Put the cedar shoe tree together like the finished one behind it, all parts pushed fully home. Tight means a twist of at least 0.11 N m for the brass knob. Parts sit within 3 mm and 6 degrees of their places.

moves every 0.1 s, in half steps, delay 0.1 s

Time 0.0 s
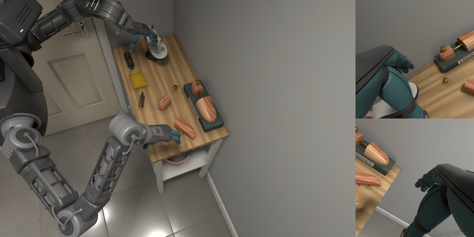C560 R496696331500600500593500536096t515488623i521606624m504606625r487607622e431705266 L472691448500600501407501464096t515512623i521394624m504394625r487393622e388680497

hold
R500498500 L500498500
R500490500e500490500 L500490500e500490500
R500480500e500480500 L500480500e500480500
R500472500e499470498 L500472500e500472500
R500466500e500466500 L500466500e500466500
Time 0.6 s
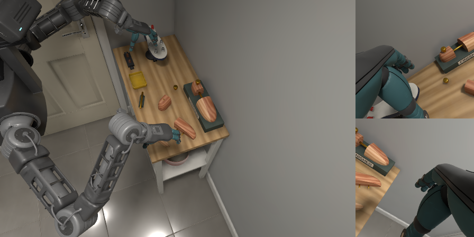C560 R496694331500600500593500536096t515488623i521606624m504606625r487607622e431703266 L472689448500600501407501464096t515512623i521394624m504394625r487393622e388678497

R500456500e504462503 L500458500e502460499
R500452500e504460504 L500452500e502456499
R502452499e504456503 L500450500e502454499
R500454500e501456502 L500452500e500454500
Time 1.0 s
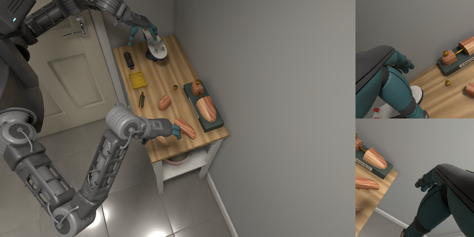C560 R496684331500600500593500536096t515488623i521606624m504606625r487607622e432695267 L472680448500600501407500464096t515512623i521394624m504394625r487393622e388670496

R500458500e500456500 L500458500e500456500
R500460500e499458498 L500460500e500458500
R500462500e499460498 L500462500e500462500
R500462500e500462500 L500462500e500464500
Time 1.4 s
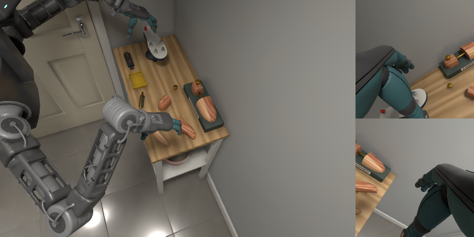C560 R496675331500600499593500536096t515488623i521606624m504606625r487607622e432685267 L471670448500600501407500464096t515512623i521394624m504394625r487393622e388660496

R500462500e500462500 L500464500e500464500
R500464500e500462500 L500464500e500462500
R500464500e500464500 L500464500e500462500
R500464500e500464500 L500462500e500462500
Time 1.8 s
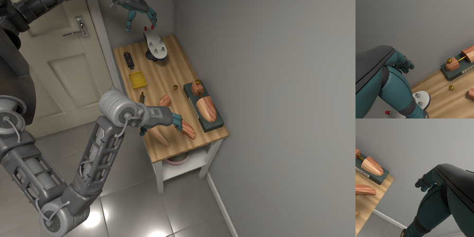C560 R496666331500600500593500536096t515488623i521606624m504606625r487607622e432677267 L472662448500600501407500464096t515512623i521394624m504394625r487393622e388652496

R500462500e500462500 L501462502e500464500
R500462500e500462500 L500462500e500464500
R500464500e500462500 L500464500e500464500
R500464500e500464500 L500464500e500464500
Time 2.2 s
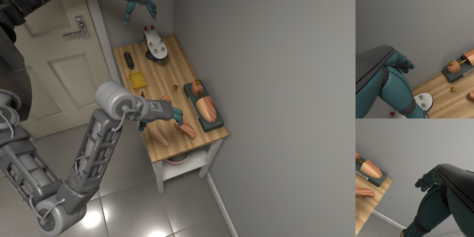C560 R496658331500600500593500536096t515488623i521606624m504606625r487607622e432669267 L472653448500600501407500464096t515512623i521394624m504394625r487393622e388643496

R500464500e500464500 L500464500e500464500
R500466500e500464500 L500464500e500464500
R500466500e500466500 L500466500e500466500
R500464500e501466502 L500466500e500464500
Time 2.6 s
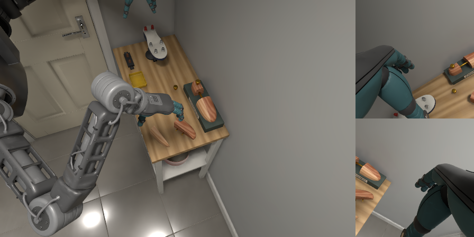C560 R496650331500600500593500536096t515488623i521606624m504606625r487607622e432661267 L472645448500600501407500464096t515512623i521394624m504394625r487393622e388636496

R500462500e500462500 L500464500e500462500
R500464500e499462498 L500464500e500464500
R500468500e499466498 L500466500e500466500
R500468500e500468500 L500466500e500466500
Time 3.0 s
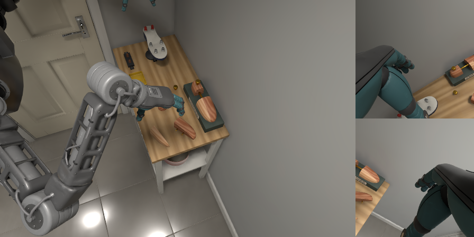C560 R496642331500600500593500536096t515488623i521606624m504606625r487607622e432653267 L472638448500600501407500464096t515512623i521394624m504394625r487393622e388628496

R500466500e501468502 L500466500e500466500
R500464500e500466500 L500466500e500466500
R500468500e497466499 L500468500e500468500
R500476500e492464493 L500476500e499468503
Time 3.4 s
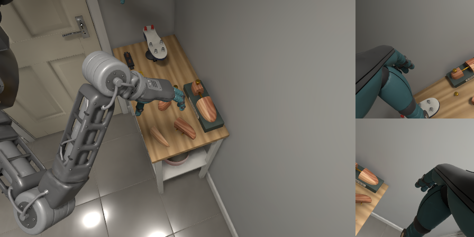C560 R496635331500600500593500536096t515488623i521606624m504606625r487607622e432646267 L472630448500600501407500464096t515512623i521394624m504394625r487393622e388620496

R500486500e493476495 L500486500e500478500
Re496494497
hold
hold
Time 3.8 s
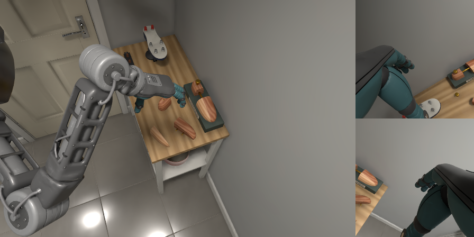C560 R496632331500600500593500536096t515488623i521606624m504606625r487607622e431641266 L472627448500600501407500464096t515512623i521394624m504394625r487393622e388616497

L500498500
B502500496
B509500486
B518500473
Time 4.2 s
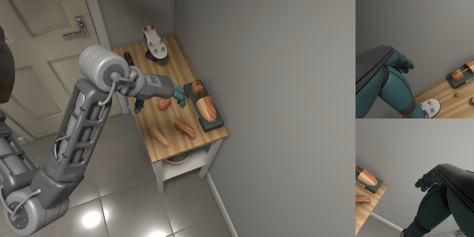C560 R496632330500600500594500535096t515488623i521606624m504606625r487607622e431641266 L473627447500600501406500465096t515512623i521394624m504394625r487393622e388616497

B526501459
B534502448
B540503439
B544505432
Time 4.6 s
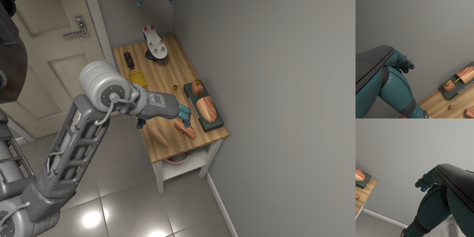C560 R499632315500600500597500522096t515488623i521606624m504606625r487607622e427641261 L492627434500600501403500477096t515512623i521394624m504394625r487393622e411616495

B547508428
B547511426
R501498502 B545513428
B542514432
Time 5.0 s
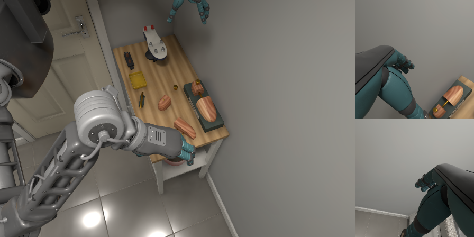C560 R500631293500600500600500501096t515488623i521606624m504606625r487607622e418641255 L520627411500600501400500499096t515512623i521394624m504394625r487393622e453616487

B537515439
B530514447
B523512458
B516509471
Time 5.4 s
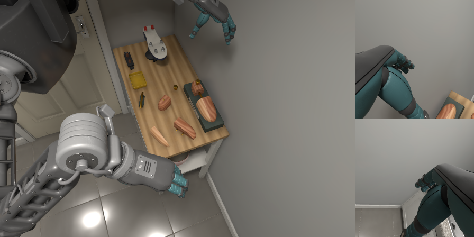C560 R496631278500600500599500483096t515488623i521606624m504606625r487607622e409641256 L536627391500600501401500517096t515512623i521394624m504394625r487393622e487616477

B508505485
hold
hold
hold
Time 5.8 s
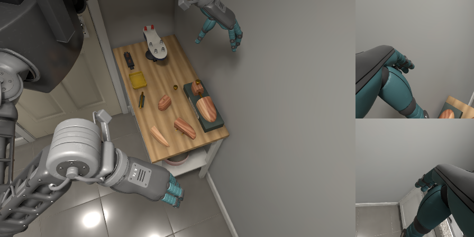C560 R495631275500600500598500479096t515488623i521606624m504606625r487607622e405641257 L539627386501600501402500521096t515512623i521394624m504394625r487393622e496616473

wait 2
Rt500499500i500502500
Rt500493497i500508496m500504498r500502499
Rt500485492i500515492m500513493r500509495
Rt501480487i500520487m500516489r500517489
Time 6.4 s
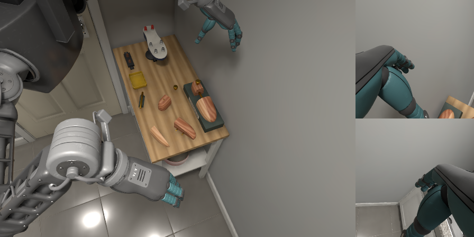C560 R495631275500600500598500479096t515486622i521607624m504607625r487607621e405641257 L539627386501600500402500521096t515512623i521394624m504394625r487393622e496616473

Rt500483487i500518486m500515489r500518487
Ri500511490m500511491r500511491
Ri500505494m500508494r500508493
Rt500498497m500504496
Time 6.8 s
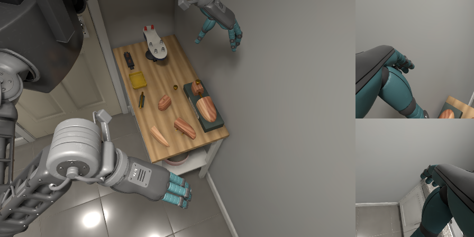C560 R495631275500600500598500479096t515465609i521628610m504626612r487626608e406641257 L539627386501600500402500521096t515512623i521394624m504394625r487393622e496616473

Rm500502498
R502504504t500508507i500488510m500488510r500488510
R503512510500496500500t500512510i500488510m500488510r500488510
R504522521500494500500t500511508i500487509m500487509r500488509
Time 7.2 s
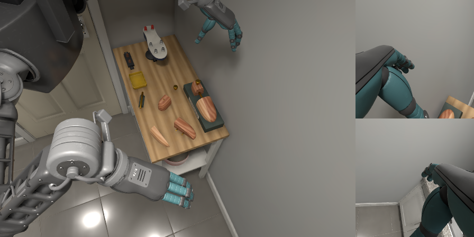C560 R495632275500600500598500479096t515465608i521627610m504628611r487628607e406641257 L539627386501600500402500521096t515512623i521394624m504394625r487393622e496616473

R506534530500492500500t500508505i500486508m500487508r500487508
R510546542500488500500t500505503i500488507m500488507r500488507
R514558554500484500500t500504502i500489505m500488504r500488504
R515566562500482500500t500504502i500489503m500488501r500488502
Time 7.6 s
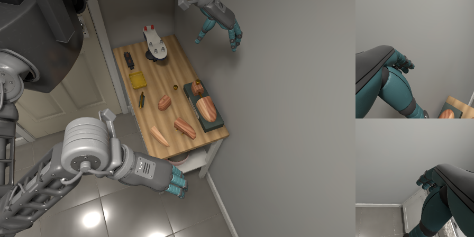C560 R496639282500600499599500485096t515478617i521609622m504610624r487610620e405644257 L539627386501600500402500521096t515512623i521394624m504394625r487393622e496616473

R518572567500480500500t500505503i500491501m500488500r500487500
R517576570502478499500t500508505i500493501m500494501r500494500
R517576570502480499500i500494500m500494500r500495500
R517576570500480500500t500512503
